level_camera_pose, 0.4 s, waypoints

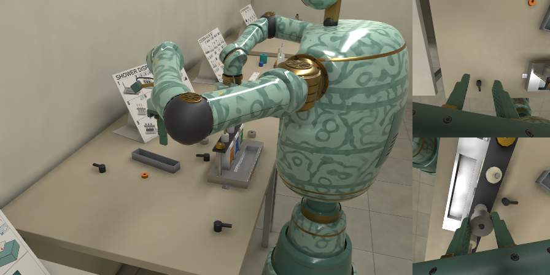R 87 539 1240, -1 100 -1, -98 -1 -21, 34. L -99 460 920, 0 100 0, 52 0 86, 39. Base. Camera 730, 0 45 89, 100 0 0
R522635560499600499402499479034 L475615480500600500552500586039 B500500500

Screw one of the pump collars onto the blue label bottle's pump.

R522637560499600499402499479024
